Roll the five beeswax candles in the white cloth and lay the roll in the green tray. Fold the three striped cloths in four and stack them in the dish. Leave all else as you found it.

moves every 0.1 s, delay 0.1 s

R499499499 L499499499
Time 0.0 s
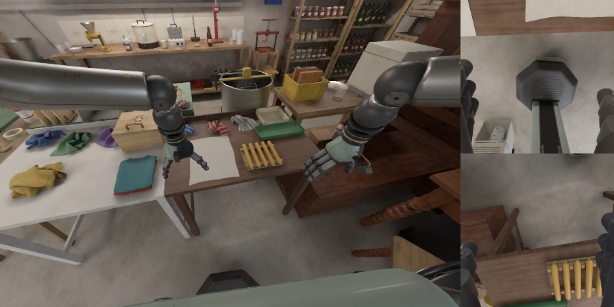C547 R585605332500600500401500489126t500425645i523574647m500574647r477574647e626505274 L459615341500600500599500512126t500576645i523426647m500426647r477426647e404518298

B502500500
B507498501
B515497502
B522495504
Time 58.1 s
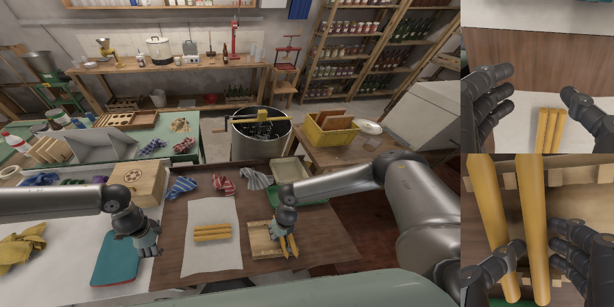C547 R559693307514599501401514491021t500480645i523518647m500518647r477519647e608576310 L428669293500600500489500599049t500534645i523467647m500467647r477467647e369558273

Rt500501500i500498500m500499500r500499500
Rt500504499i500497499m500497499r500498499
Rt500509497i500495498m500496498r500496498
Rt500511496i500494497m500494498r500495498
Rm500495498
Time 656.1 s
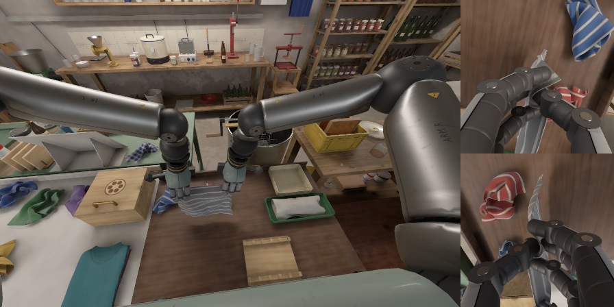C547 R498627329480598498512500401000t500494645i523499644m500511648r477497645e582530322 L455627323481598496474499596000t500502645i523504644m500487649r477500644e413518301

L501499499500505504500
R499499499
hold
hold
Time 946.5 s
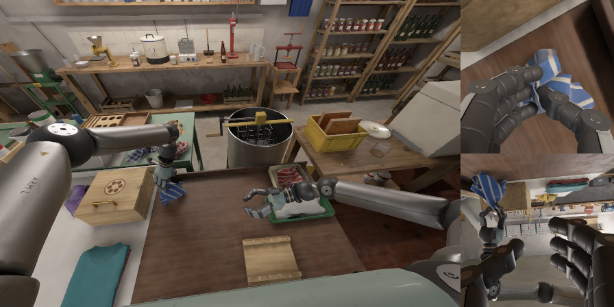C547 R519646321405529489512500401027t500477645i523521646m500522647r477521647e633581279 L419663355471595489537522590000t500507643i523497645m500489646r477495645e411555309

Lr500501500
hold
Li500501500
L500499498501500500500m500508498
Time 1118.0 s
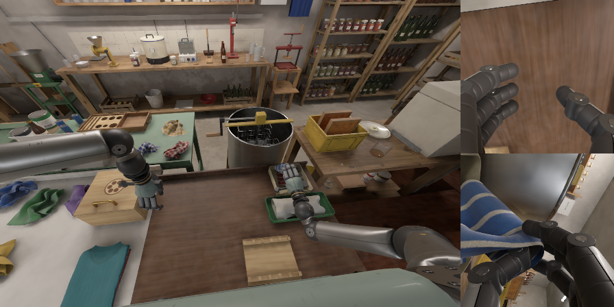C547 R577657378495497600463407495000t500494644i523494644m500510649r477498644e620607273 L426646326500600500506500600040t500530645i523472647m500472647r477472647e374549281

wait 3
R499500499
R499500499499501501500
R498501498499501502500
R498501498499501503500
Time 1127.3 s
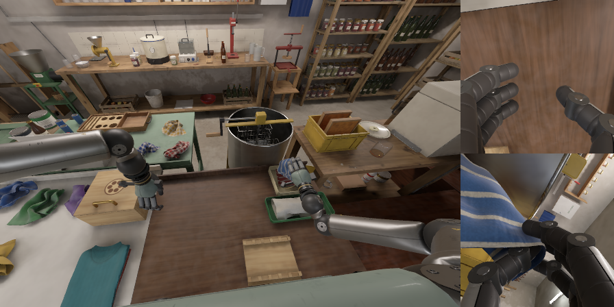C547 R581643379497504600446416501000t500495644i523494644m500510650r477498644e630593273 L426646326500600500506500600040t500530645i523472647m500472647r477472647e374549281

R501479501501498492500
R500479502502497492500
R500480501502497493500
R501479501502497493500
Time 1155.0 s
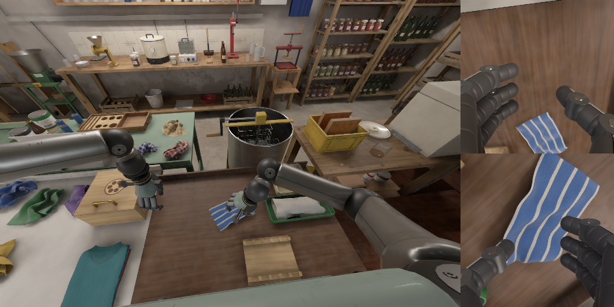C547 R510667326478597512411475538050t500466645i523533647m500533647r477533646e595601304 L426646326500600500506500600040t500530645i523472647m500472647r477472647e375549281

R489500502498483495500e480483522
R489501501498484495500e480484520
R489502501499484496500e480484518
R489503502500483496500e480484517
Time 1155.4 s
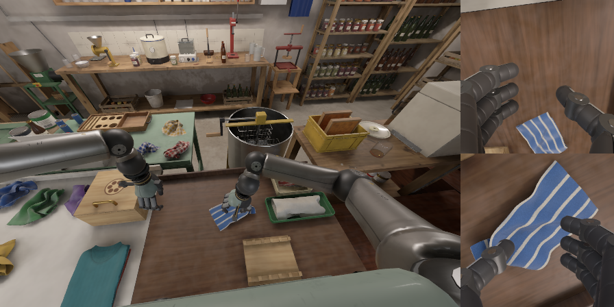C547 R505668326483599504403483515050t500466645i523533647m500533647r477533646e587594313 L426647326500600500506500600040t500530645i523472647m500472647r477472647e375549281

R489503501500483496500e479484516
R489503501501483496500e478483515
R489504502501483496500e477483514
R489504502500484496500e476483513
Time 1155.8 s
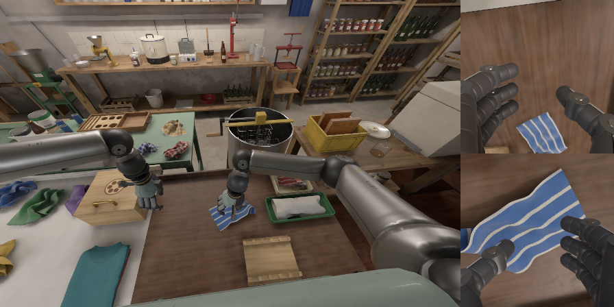C547 R500670327489599501401489489050t500466645i523533647m500533647r477533646e577586319 L426646326500600500506500600040t500530645i523472647m500472647r477472647e375549281

R489503502500484496500e475484511
R489504501500484496500e475483510
R489506501501483497500e474483509
R491510501501484497500e475487506
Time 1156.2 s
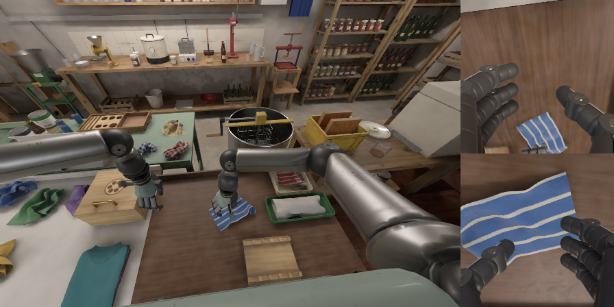C547 R494672328495600499407495465050t500466645i523533647m500533647r477533646e566579324 L426646326500600500506500600040t500530645i523472647m500472647r477472647e375549281

R494515501501487497500e477492503
R497517500500491498500e483498501
R500517500500495499500
R501513500501498500500
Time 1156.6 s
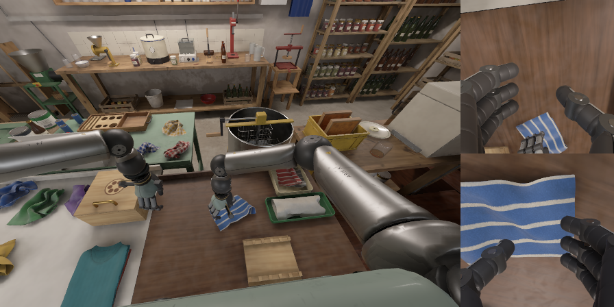C547 R492679329499600499414499449050t500466645i523533647m500533647r477533646e559577325 L426646326501600500506500600040t500530645i523472647m500472647r477472647e375549281

R501509499501499500500
R501504498
hold
R501499499
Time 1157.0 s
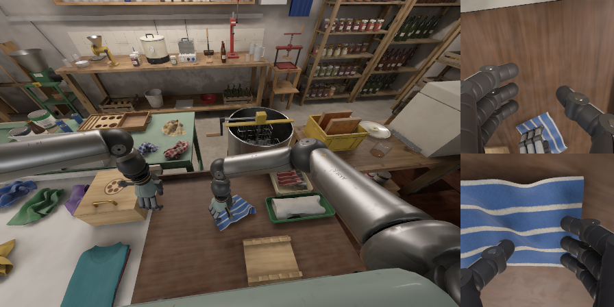C547 R492683328500600500415500447050t500466645i523533647m500533647r477533646e558579324 L426646326500600500506500600040t500530645i523472647m500472647r477472647e375549281

hold
hold
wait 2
R501504499
R501508499
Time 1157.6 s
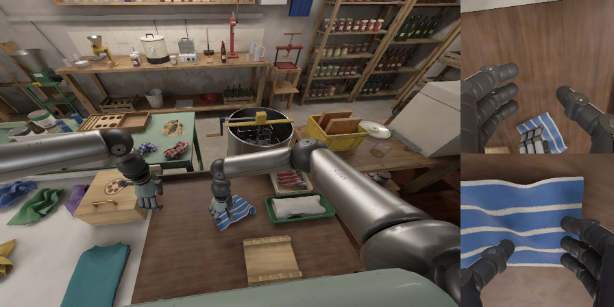C547 R492683329500600500415500448050t500466645i523533647m500533647r477533646e558579324 L426646326501600500506500600040t500530645i523472647m500472647r477472647e375549281

R501509498499499500500
R501508498
hold
R501501499
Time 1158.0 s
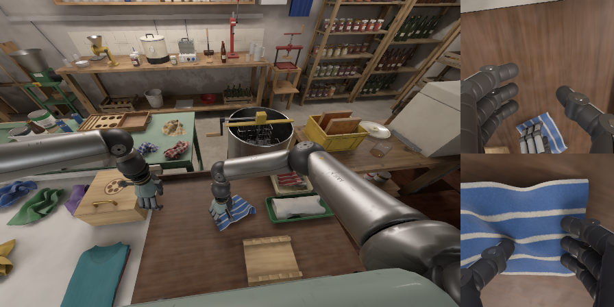C547 R492687328500600499415499447050t500466645i523533647m500533647r477533646e557581323 L426646326501600500506500600040t500530645i523472647m500472647r477472647e375549281

hold
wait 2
R501501499
R501502499
R501503499
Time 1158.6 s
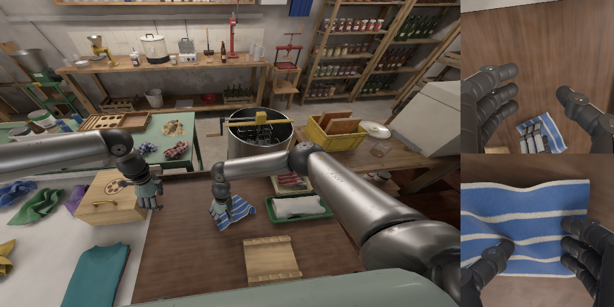C547 R492687328500600499415499447049t500466645i523533646m500533646r477533646e557582323 L426646326501600500506500600040t500530645i523472647m500472647r477472647e375549281

R501503499
hold
hold
hold
R501503499t500499500m500501501r500501501
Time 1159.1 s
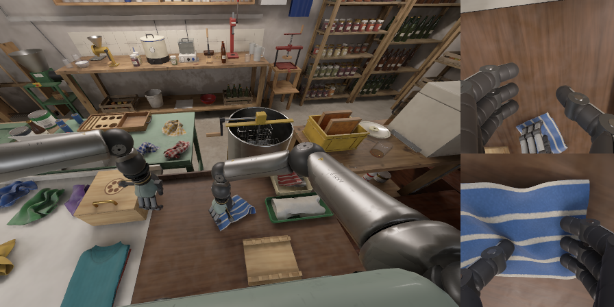C547 R491687328499600499415499447050t500465645i523532647m500532646r477532646e557582323 L426646326500600500506500600040t500530645i523472647m500472647r477472647e375549281

Ri500501501m500502501
Ri500502501r500502501
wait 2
Rt500502499i500499500m500499500r500500501
Rt500505499i500497500m500498500r500498500
R501502499500501500500t500510498i500495499m500495499r500495499
R502502500t500513497i500493499m500493499r500493499
Rt500512497i500493499m500493499r500493499
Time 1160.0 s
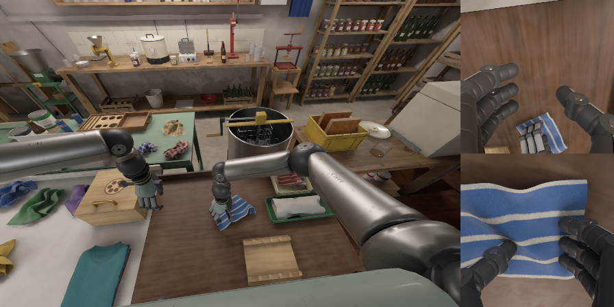C547 R491688328498600498415498447039t500472644i523529646m500529646r477529646e558582323 L426646326501600500506500600040t500530645i523472647m500472647r477472647e375549281

R503502499t500510498i500493499m500493499r500493499
R503503499500500500500t500508499i500494500m500494500r500494500
Ri500495500m500495500r500495500
Rt500505500i500494500m500495500r500495500
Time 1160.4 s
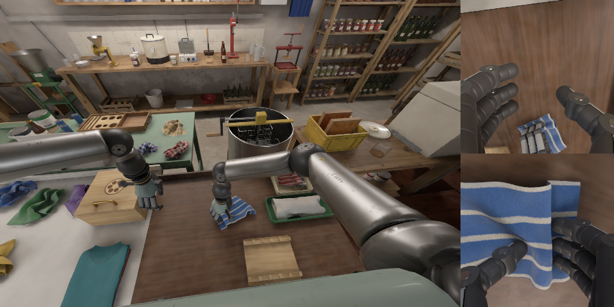C547 R491688328497600498415497447023t500482642i523522645m500522645r477522645e558582323 L426646326501600500506500600040t500530645i523472647m500472647r477472647e375549281

Rt500504500m500495500r500495500
R503503500500500500500t500504500i500495500m500495500r500495500
Ri500496500m500496500r500496500
R503503499t500504499i500496500m500496500r500496500
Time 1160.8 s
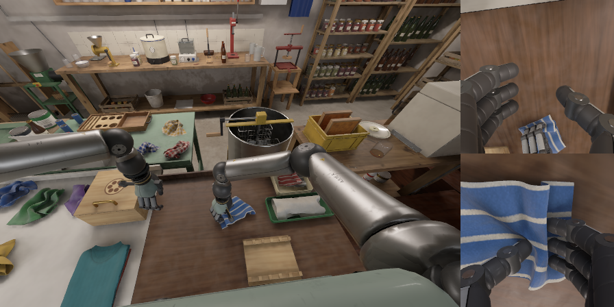C547 R491688328497600498415496447014t500486642i523517645m500517645r477517645e559582323 L426646326501600500506500600040t500530645i523472647m500472647r477472647e375549281

R503504499500500500500t500503500
Rt500504499i500496500m500496500r500496500
R504503500t500504499
Rt500504499i500496500m500497500r500497500
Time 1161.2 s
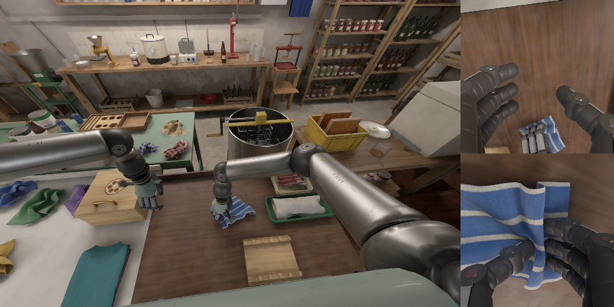C547 R491688328496600498415496447007t500489641i523513645m500514644r477513644e559582323 L426646326501600500506500600040t500530645i523472647m500472647r477472647e375549281

R504503500500500500500t500504499m500497500r500497500
Ri500497500m500497500r500497500
R503503499t500502500
Rt500501500
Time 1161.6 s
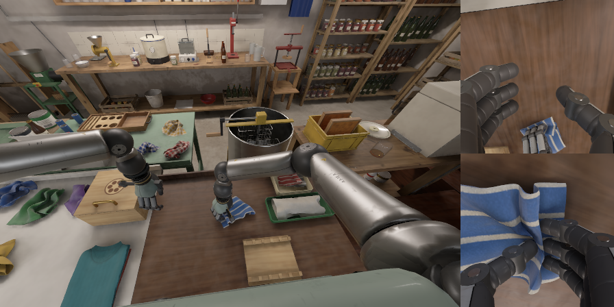C547 R491688329496600498415495447004t500491641i523511645m500512645r477511645e560582323 L426646326501600500506500600040t500530645i523472647m500472647r477472647e375549281

Rt500500501i500500501r500500501
Rt500499501m500499501r500501501
Rt500498502i500501501
R503504499t500497502m500500501r500502501
R503503499t500500501i500500501m500498501r500500501
R503502499t500505499i500497500m500496500r500498500
R503502499t500507497i500496499m500495499r500496499
R503502499t500507497i500496499m500494499r500496499
R503501499t500507497i500496499r500496499
hold
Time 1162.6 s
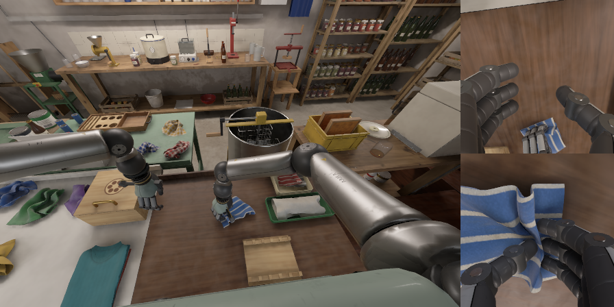C547 R491688328496600498415495447003t500492642i523508645m500512646r477508645e560582323 L426646326501600500506500600040t500530645i523472647m500472647r477472647e375549281

hold
R502501499m500493498
Rt500506498
R502501499
Ri500498499
Rt500507497r500498500
Ri500497499
R501499499
R502498499
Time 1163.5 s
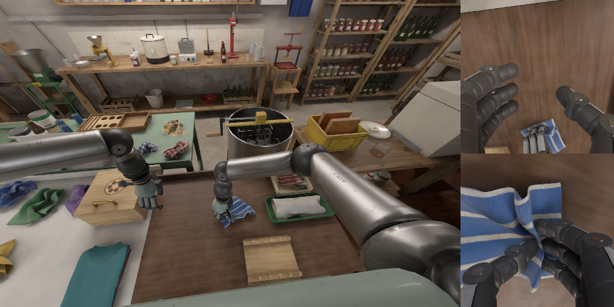C547 R492687328496600498415496447002t500492642i523506644m500511646r477506645e560582323 L426646326501600500506500600040t500530645i523472647m500472647r477472647e375549281

R502496499m500493498
R503493500500500499500i500498500
R503490500
R502488500t500507497r500498499
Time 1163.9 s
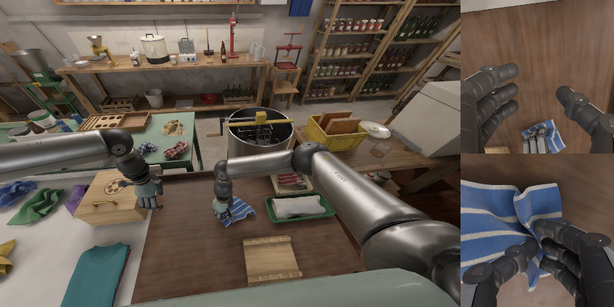C547 R492685329497600498415496447001t500493642i523506645m500511646r477506645e560581323 L426646326501600500506500600040t500530645i523472647m500472647r477472647e375549281

R502487500501501499500
R503487501
R503488501m500492498
R503489500t500507497
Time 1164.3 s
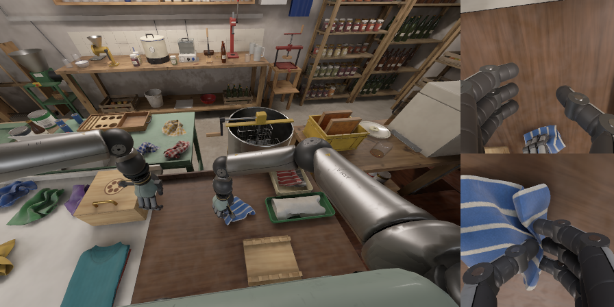C547 R493679329498600499415498448001t500493643i523505645m500511646r477505644e561578324 L426646326501600500506500600040t500530645i523472647m500472647r477472647e375549281

R503491499500500499500i500498499
R502494500m500492497
R501496500t500508497r500498500
hold
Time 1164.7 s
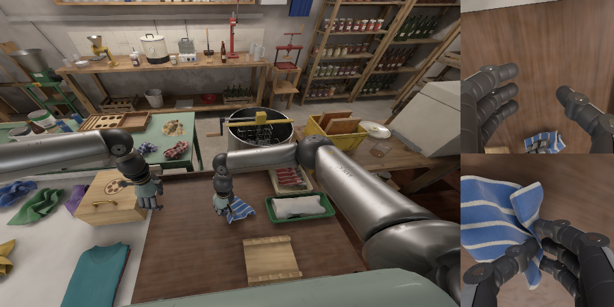C547 R494677329499600499415498448001t500493643i523505645m500511647r477505644e561576325 L426646326501600500506500600040t500530645i523472647m500472647r477472647e375549281

hold
R501499499i500497499m500491497
Rt500508496r500498499
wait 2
R502497500
R503495500
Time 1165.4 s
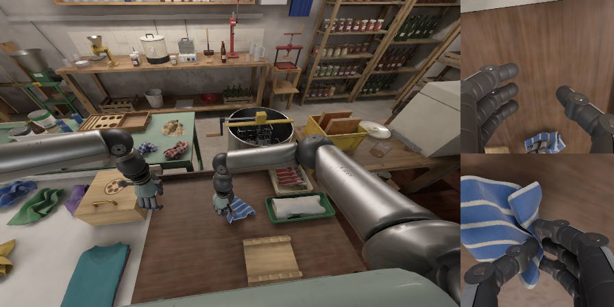C547 R494676330499600499415498448001t500493643i523504644m500511647r477504645e562576325 L426646326501600500506500600040t500530645i523472647m500472647r477472647e375549281

R505493500500501500500
R506491501500502500500
R507489501501502500500e504487503
R508487502501502500500e504482504
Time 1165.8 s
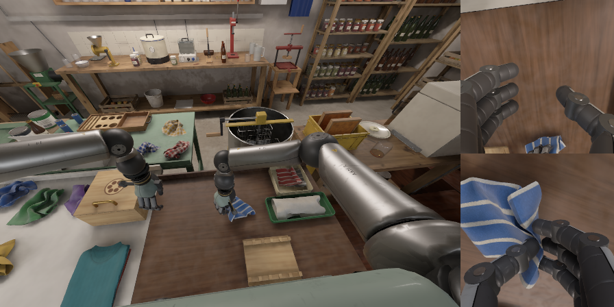C547 R496673330499600499414499449001t500493643i523504644m500511647r477504645e564573326 L426646326501600500506500600040t500530645i523472647m500472647r477472647e375549281

R508486502500502500500e506485503
R509487501500503500500e507489502
R509488501
R509487502500502500500
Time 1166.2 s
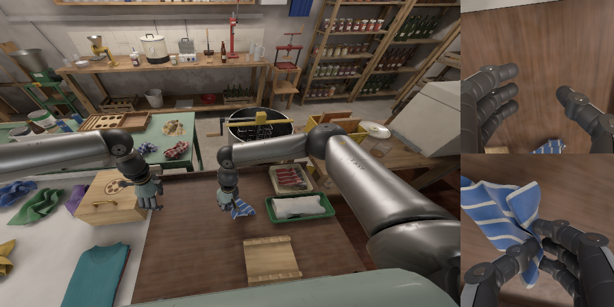C547 R499667332499600500412499452001t500493643i523504644m500511647r477504645e567567327 L426646326501600500506500600040t500530645i523472647m500472647r477472647e375549281

R508487502500503500500e503487502
R508486502e501480503
R508486502500502499500
R508487501500503500500
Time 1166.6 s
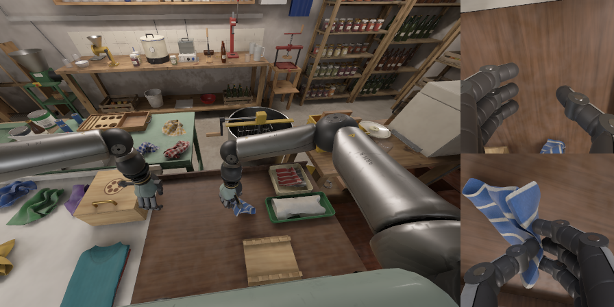C547 R502661333500600500410500456001t500493643i523504644m500511647r477504645e569560327 L426646326501600500506500600040t500530645i523472647m500472647r477472647e375549281

R508487501500503500500
R509487500500504500500
R510487500500505500500e506488500
R510488500500505500500e504482501
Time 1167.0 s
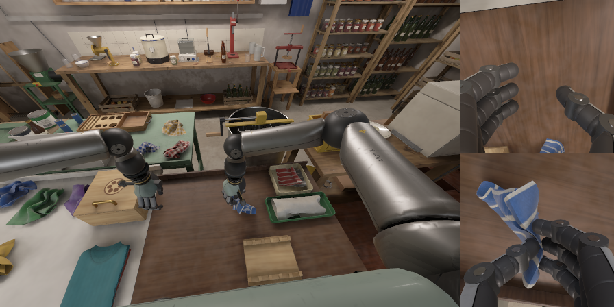C547 R506656333500600500408500461001t500493643i523504644m500511647r477504645e573556327 L426646326500600500506500600040t500530645i523472647m500472647r477472647e375549281

R509488498500506500500e505484500
R509488498500506500500
R510487498500506500500
R511488498500506500500
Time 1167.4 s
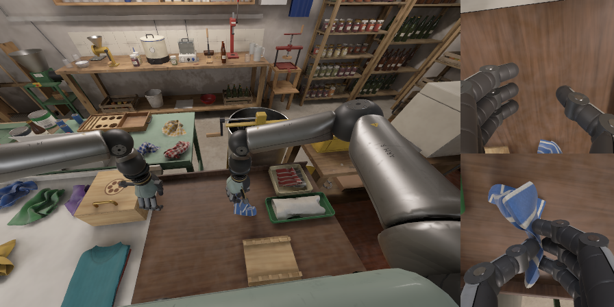C547 R510651333500600500405500470001t500493643i523504644m500511647r477504645e577551327 L426647326500600500506500600040t500530645i523472647m500472647r477472647e375549281

R510488498500507500500e507488498
R509488498500507500500e505483498
R510488498500506500500e507485497
R510488497500506500500
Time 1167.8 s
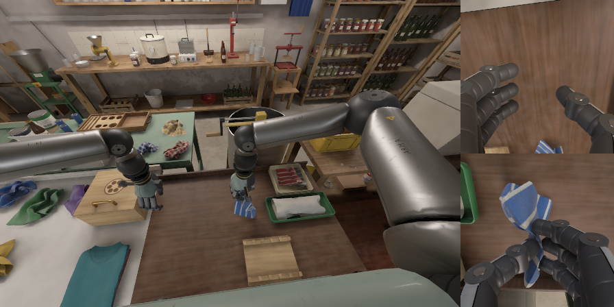C547 R514645333500600500402500479001t500493643i523504644m500511647r477504645e581544325 L426646326501600500506500600040t500530645i523472647m500472647r477472647e375548281

R509489498500506500500
R508490498500505500500e505491498
R506493499500504500500e503487498
R504495499e500490499
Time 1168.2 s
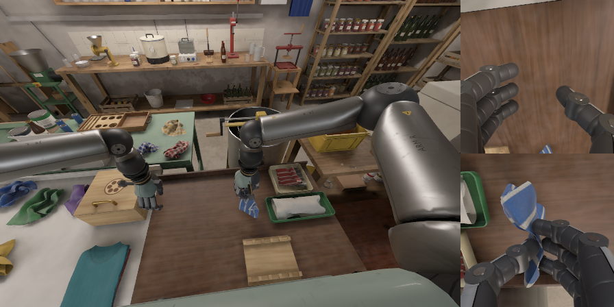C547 R517642332500600501401500487001t500493643i523504644m500511647r477504645e584540324 L426646326500600500506500600040t500530645i523472647m500472647r477472647e374549281

R502497498500501500500e499494499
Re499498500
hold
hold
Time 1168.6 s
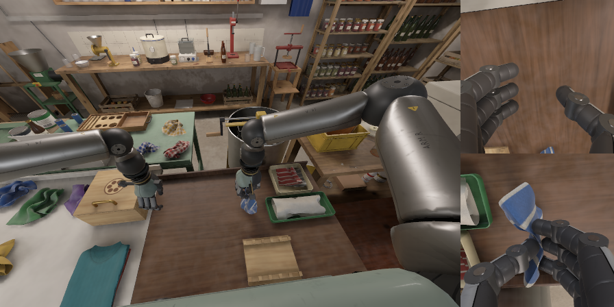C547 R517641332500600500401500488001t500493643i523504644m500511647r477504645e584538324 L426646326501600500506500600040t500530645i523472647m500472647r477472647e375549281

hold
hold
hold
hold
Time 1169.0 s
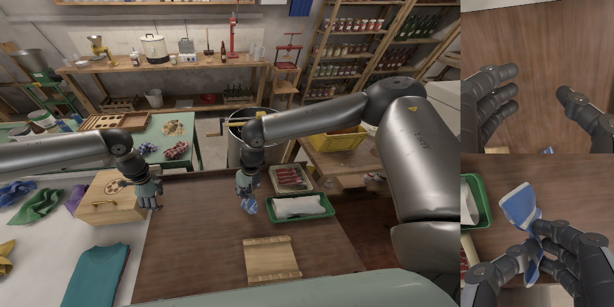C547 R517641332500600500401500488001t500493643i523504644m500511647r477504645e584539324 L426646326500600500506500600040t500530645i523472647m500472647r477472647e375549281

hold
hold
hold
hold
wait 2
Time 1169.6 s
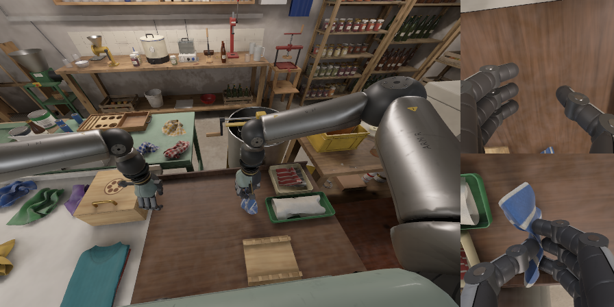C547 R517641332500600500401500488001t500493643i523504644m500511647r477504645e584539324 L426646326500600500506500600040t500530645i523472647m500472647r477472647e375549281

hold
hold
R500501499500500499500
R499503499500500498500
R499506499500500496500
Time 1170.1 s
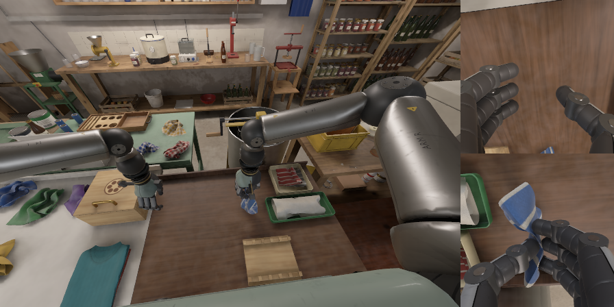C547 R517642332501600500401501488001t500493643i523504644m500511647r477504645e582539325 L426646326500600500506500600040t500530645i523472647m500472647r477472647e375549281

R498508499501500495500
R496509499501500494500e476503506
R494510498501500494500e472499505
R493510498501500495500e472498504
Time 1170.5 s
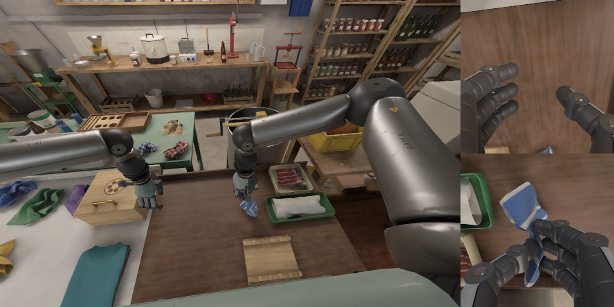C547 R516646332509600501401509488001t500493643i523504644m500511647r477504645e572540327 L426647326500600500506500600040t500530645i523472647m500472647r477472647e375549281

R493509498501500495500e473500503
R492508499501500496500e474502502
R491509498500500496500
R491508498500500496500
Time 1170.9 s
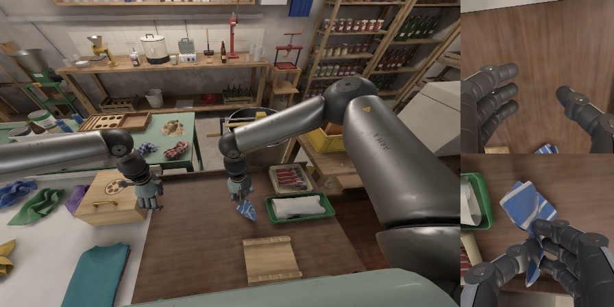C547 R512650332516599502402516488001t500493643i523504644m500511647r477504645e561541328 L426647326500600500506500600040t500530645i523472647m500472647r477472647e375549281

R491508498501500496500
R491508498501500497500
R492508498501500497500
R492508498
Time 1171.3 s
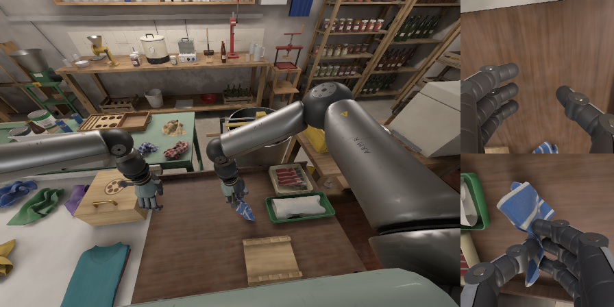C547 R508654331522598502403522488001t500493643i523504644m500511647r477504645e552544328 L426646326501600500506500600040t500530645i523472647m500472647r477472647e375549281

R492508498501500498500
R492508498
R491508498500500499500
R492508498
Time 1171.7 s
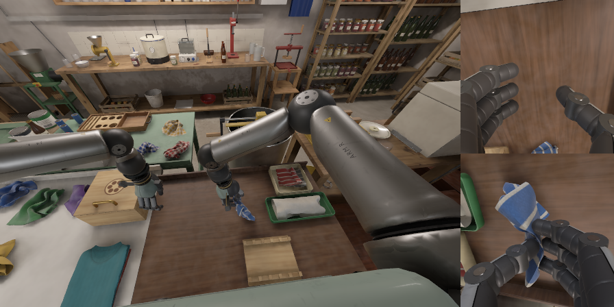C547 R504658331524597503404525489001t500493643i523504644m500511647r477504645e546547327 L426646326500600500506500600040t500530645i523472647m500472647r477472647e375549281

R492508498
R492508498
R491508498501500499500
R491508498
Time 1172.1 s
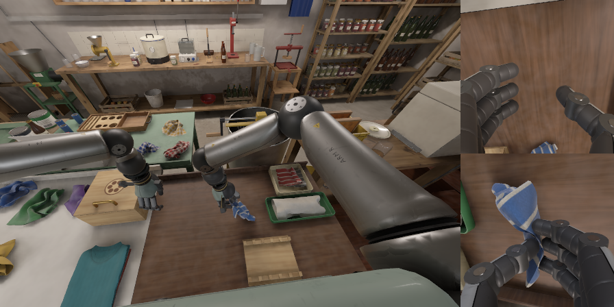C547 R500662330525597503404525489001t500493643i523504644m500511647r477504645e540551326 L426646326500600500506500600040t500530645i523472647m500472647r477472647e375549281

R491508498
R492508498
R492508498
R492508499
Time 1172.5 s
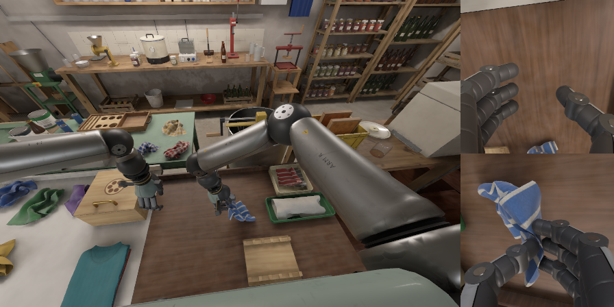C547 R495666329526596503404526489001t500493643i523504644m500511647r477504645e536555325 L426646326501600500506500600040t500530645i523472647m500472647r477472647e375549281

R492508498
R492508498
R491507498
R491507498500500501500e488506496
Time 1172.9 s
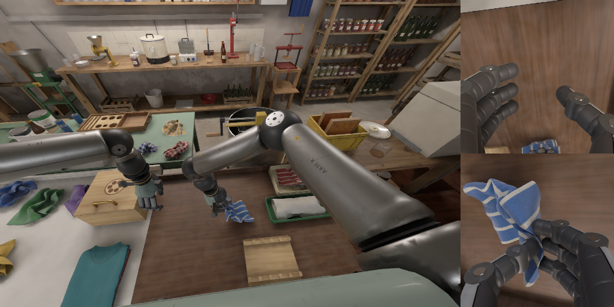C547 R491670329526596503404526489001t500493643i523504644m500511647r477504644e531558323 L426646326500600500506500600040t500530645i523472647m500472647r477472647e375549281

R491508498500500502500e492504496
R491508498500499503500e495509498
R492507498e497511497
R492507498500500502500
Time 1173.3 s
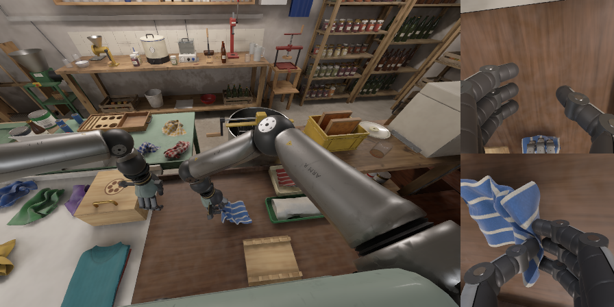C547 R487674328524597503404524488001t500493643i523504644m500511647r477504644e529561322 L426646326501600500506500600040t500530645i523472647m500472647r477472647e375549281

R491507498500500503500
R491508498500500503500
R491508498500500503500
R492508498500500503500
